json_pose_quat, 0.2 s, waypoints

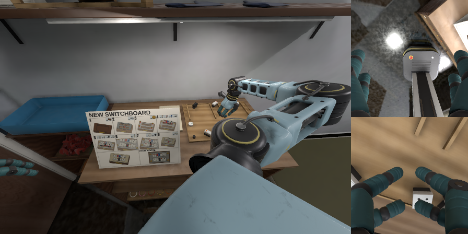R 152 -669 104, 0 -2 -100, -42 -91 1, 15, tips 18 -16 131, 19 16 131, -19 14 109, -19 -13 109. L 523 142 271, 0 0 -100, 0 -100 0, 112, tips 19 66 131, 19 -66 131, -19 -66 131, -19 66 131. Base. Head -54 46. Camera 99 -67 624, 40 -57 -72, -81 -58 0
{"right": {"position": [0.152, -0.669, 0.104], "rotation": [0.008, 0.977, -0.214, 0.002], "gripper": 0.015, "thumb": [0.018, -0.016, 0.131], "index": [0.019, 0.016, 0.131], "middle": [-0.019, 0.014, 0.109], "ring": [-0.019, -0.013, 0.109]}, "left": {"position": [0.523, 0.142, 0.271], "rotation": [0.000, -1.000, 0.000, 0.001], "gripper": 0.112, "thumb": [0.019, 0.066, 0.131], "index": [0.019, -0.066, 0.131], "middle": [-0.019, -0.066, 0.131], "ring": [-0.019, 0.066, 0.131]}, "base": [0.000, 0.000, 0.000], "head": [-0.949, 0.799]}

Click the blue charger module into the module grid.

{"right": {"position": [0.072, -0.698, 0.105], "rotation": [0.005, 0.946, -0.323, -0.003], "thumb": [0.018, -0.015, 0.131], "index": [0.019, 0.015, 0.131]}, "left": {"position": [0.523, 0.141, 0.271], "rotation": [0.001, -1.000, 0.000, 0.001]}, "head": [-0.946, 0.799]}
